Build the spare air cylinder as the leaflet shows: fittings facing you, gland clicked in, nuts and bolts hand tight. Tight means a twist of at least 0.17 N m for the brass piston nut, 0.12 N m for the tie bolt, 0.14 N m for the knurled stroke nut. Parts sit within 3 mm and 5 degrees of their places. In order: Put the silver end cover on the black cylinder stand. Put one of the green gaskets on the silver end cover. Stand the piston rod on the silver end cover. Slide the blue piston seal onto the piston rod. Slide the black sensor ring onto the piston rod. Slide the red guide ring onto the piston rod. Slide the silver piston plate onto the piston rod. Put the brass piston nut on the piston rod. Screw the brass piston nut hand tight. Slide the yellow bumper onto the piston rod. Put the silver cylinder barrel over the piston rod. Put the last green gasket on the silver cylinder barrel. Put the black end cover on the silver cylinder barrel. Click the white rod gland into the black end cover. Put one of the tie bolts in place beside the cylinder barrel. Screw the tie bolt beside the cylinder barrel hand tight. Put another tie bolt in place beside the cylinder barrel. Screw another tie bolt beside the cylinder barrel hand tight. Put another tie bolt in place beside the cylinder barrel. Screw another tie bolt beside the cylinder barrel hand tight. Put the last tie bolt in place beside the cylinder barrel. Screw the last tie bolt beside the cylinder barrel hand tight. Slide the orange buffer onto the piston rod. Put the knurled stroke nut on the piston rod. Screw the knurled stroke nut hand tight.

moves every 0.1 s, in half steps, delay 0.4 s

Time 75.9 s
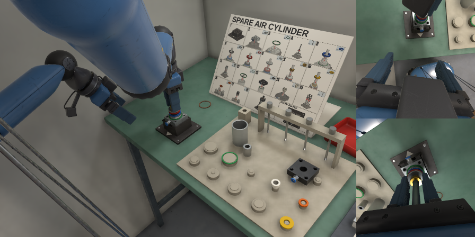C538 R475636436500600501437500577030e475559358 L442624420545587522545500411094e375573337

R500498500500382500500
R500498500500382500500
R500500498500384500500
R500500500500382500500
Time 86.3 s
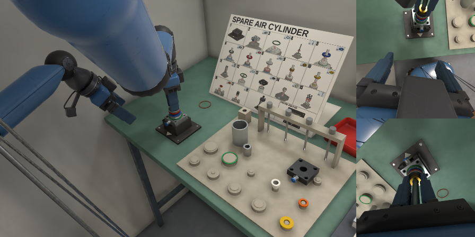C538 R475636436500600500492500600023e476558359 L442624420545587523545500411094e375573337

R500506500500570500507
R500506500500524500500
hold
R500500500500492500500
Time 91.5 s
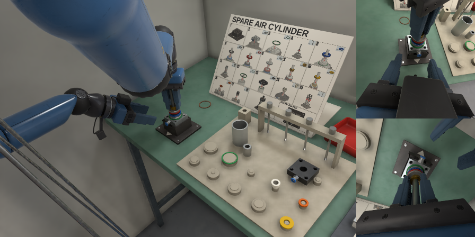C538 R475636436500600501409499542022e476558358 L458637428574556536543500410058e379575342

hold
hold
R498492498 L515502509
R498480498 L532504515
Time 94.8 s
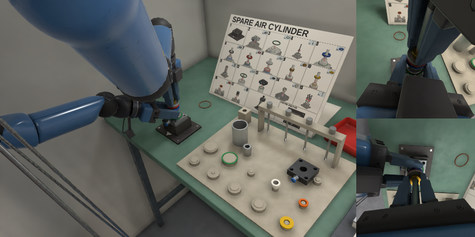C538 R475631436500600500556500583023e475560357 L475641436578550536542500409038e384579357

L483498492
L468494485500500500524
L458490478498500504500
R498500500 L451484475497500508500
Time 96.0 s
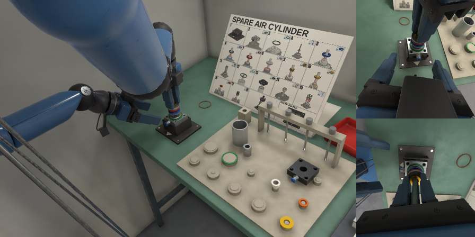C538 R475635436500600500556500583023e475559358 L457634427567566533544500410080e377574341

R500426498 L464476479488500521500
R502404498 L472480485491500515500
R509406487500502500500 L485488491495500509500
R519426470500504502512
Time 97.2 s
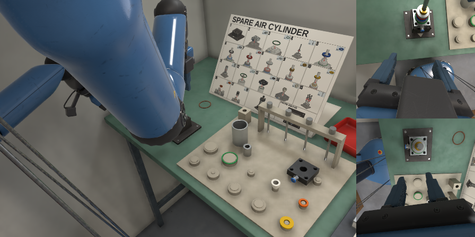C538 R487617417493599508567499574044e481574331 L442624420545587522545499411080e376573337

R560540410511522509500
R560540410511522509500 L500500500
R560538410513522507500
R560538410513522505500
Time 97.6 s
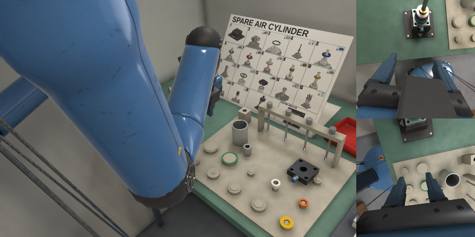C538 R500626397488598518579499561044e480580309 L442624420545586522545499411080e376573337

R560540412513522505500
R560540412513524507500
R562538412513524507500
R562538410513522505500
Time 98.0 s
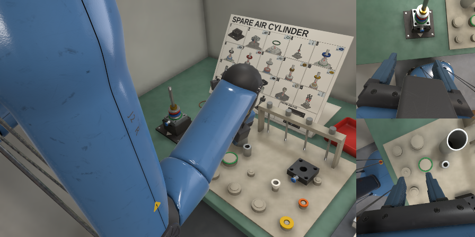C538 R513634376485594530588499547044e472580294 L442624420545586522545500411080e376573337

R560536414510518503500
R555532422508514501500
R543524442504510502500
R526516461502506500500
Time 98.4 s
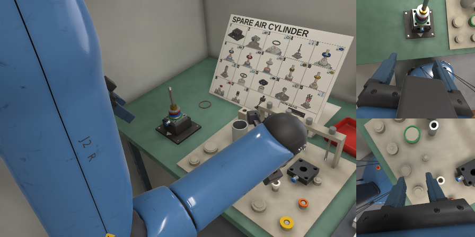C538 R526643357487590542595500530044e464579294 L442624420545586522545500411080e376573337

R514508481
hold
hold
hold
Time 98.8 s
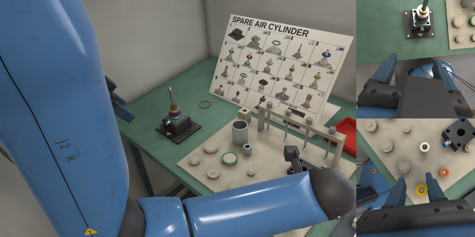C538 R536649342489586549598500521044e466580297 L442624420545586522545500411080e376573337

R500508500
R502518502498498502500
R502520502
R500516500
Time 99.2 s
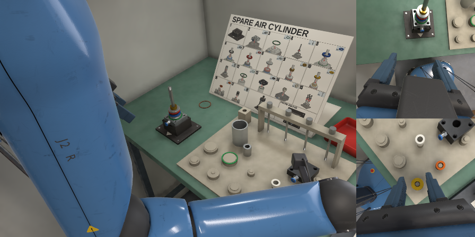C538 R537649340490586549598499520044e466580298 L442624420545586522545500411080e376573337

R498510498
hold
hold
R500498500500500500480
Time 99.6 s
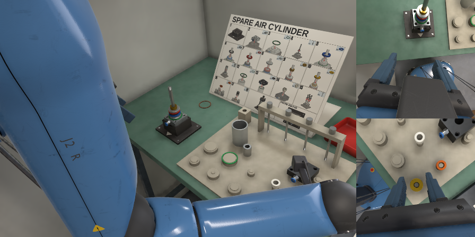C538 R537653340489587549598501521044e468580298 L442624420545587522545500411080e376573337

hold
hold
hold
R500500500
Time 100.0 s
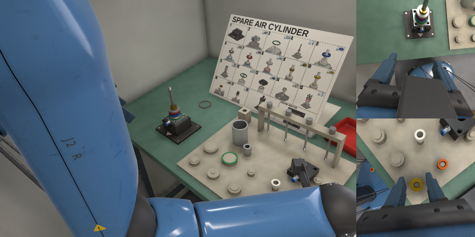C538 R537654340489587549598501521044e468580298 L442624420545586522545500411080e376573337

hold
R500498500500500500492
R500482500
R495464507
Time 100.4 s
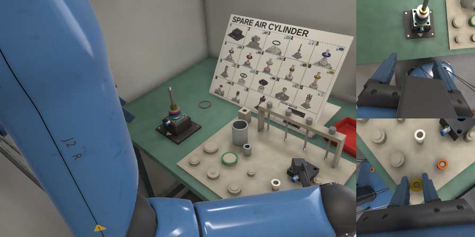C538 R537654340489587549598501521029e468580298 L442624420545586522545500411080e376573337

R477456532500494500500
R460456562500486500500
R445458580500478500500
R440460586502472500500
R440460588502470502500
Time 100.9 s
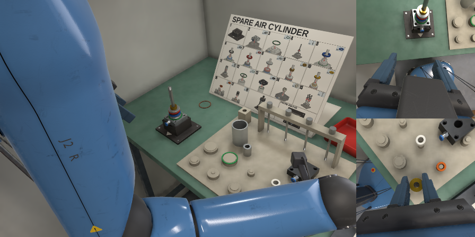C538 R535647343488587548597500523029e466580297 L442624420545587522545500411080e376573337

R440460588502472502500
R440460588502472502500
R440458588502470502500
R440458588500470502500
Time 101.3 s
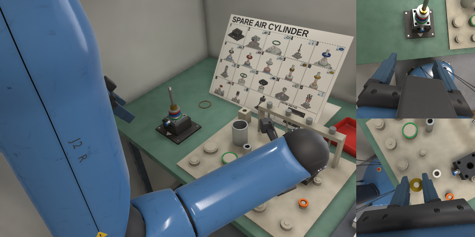C538 R523638362480587545591500541029e467580294 L442624420545586522545500411080e376573337

R440458588500472500500
R440458588502472502500
R440458588502470502500
R440460586500470502500
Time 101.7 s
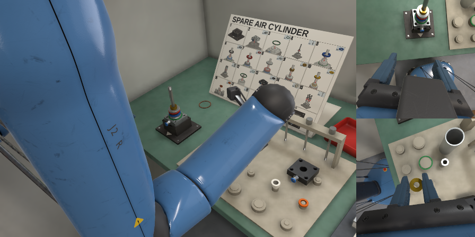C538 R510630381471587539580500560029e475580298 L442624420545587522545500411080e376573337

R440460588500472502500
R442458588500472500500
R442458588502470500500
R440462588502472502500
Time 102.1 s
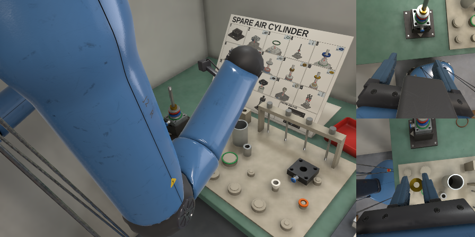C538 R499622397464587533568500574029e480580307 L442624420545587522545500411080e376573337

R440468586500474502500
R446484582500476500500
R451500575502482500500
R463508556502488500500
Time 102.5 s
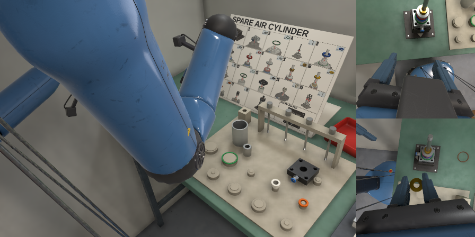C538 R485613419456587523548500588029e486574330 L442624420545587522545500411080e376573337

R477508536500494500500
R492504517500498500500
hold
hold
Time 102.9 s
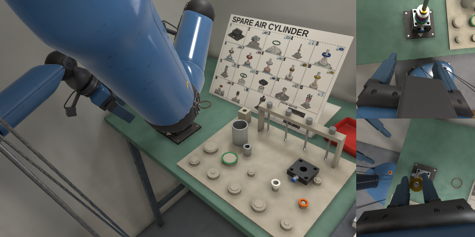C538 R474612435453587517534501594029e486566347 L442624420545587522545500411080e376573337

hold
R500500500
R500506500502504500500
R500516500502512500500
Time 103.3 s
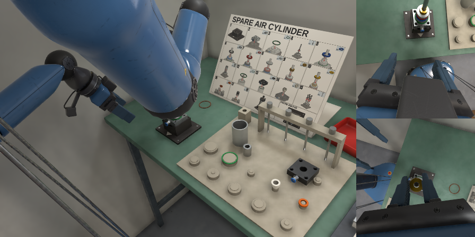C538 R473612437453587516534501594029e485565349 L442624420545587522545500411080e376573337

R500518500502522500500
R500512500500532500500
R500506500500536500500
R500504502500538500500
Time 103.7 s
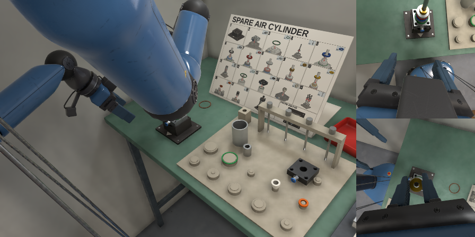C538 R473614437454587519537500593029e485566348 L442624420545587522545500411080e376573337

R502506502500538500500
R502508502500538500500
R502506502500538500500
R504506502500538500500
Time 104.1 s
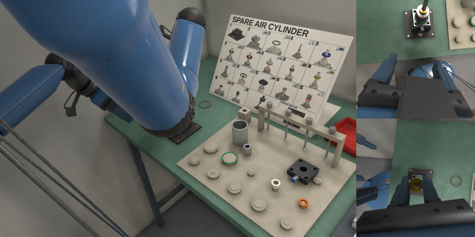C538 R473615438460586530560500580029e483570341 L442624420545586522545500411080e376573337

R504506502500538500500
R502510502500538500500
R502510502500530500500
R500506500500514498500
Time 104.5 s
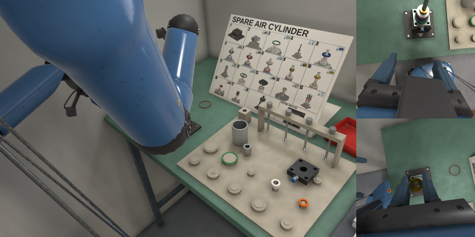C538 R474617438470586540581500559029e481573335 L442624420545587522545500411080e376573337

hold
R500500500500500500500
hold
R500510500
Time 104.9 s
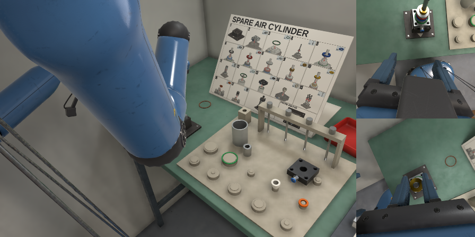C538 R474619438480587546591500541029e479574332 L442624420545586522545500411080e376573337

R500528500
R500546500
R502558500
R502554500
R500536498
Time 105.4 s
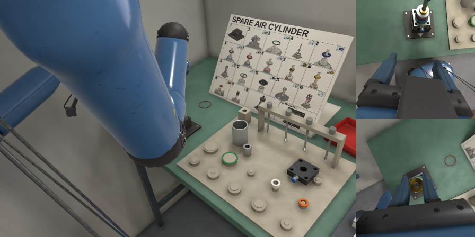C538 R474621438480587546591500541029e479574332 L442624420545586522545500411080e376573337

R500520498
hold
hold
hold
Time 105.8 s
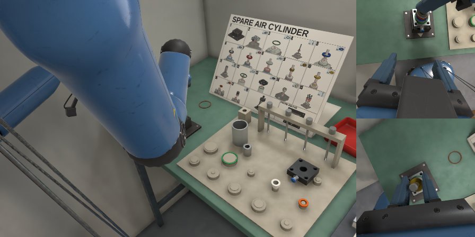C538 R474631438480587545591500541029e479574332 L442624420545587522545500411080e376573337

R500504500498500500514
R500504500498500500510
hold
hold
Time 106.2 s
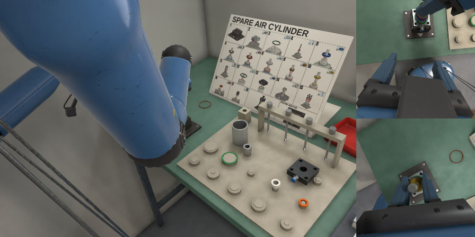C538 R474633438480586546591499541029e479574332 L442624420545586522545500411080e376573337

R500496500
R500478500
R500456500
R500428500
R504412496500500500522
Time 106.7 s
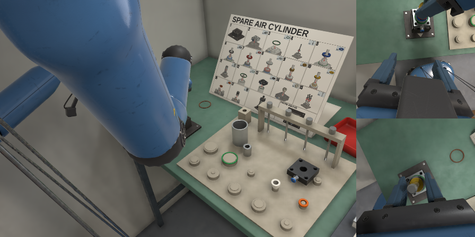C538 R474634438480587545591500541039e479574332 L442624420545587522545500411080e376573337

R527432485496504498500
R556466472490506497500
R581504460481510494500
R594534451475516490500
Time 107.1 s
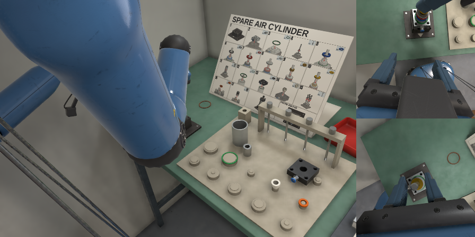C538 R474622438480587546591500541039e479574332 L442624420545586522545500411080e376573337

R599546446471518489500
R601548446469518491500
R601544446469518491500
R597544446471518491500
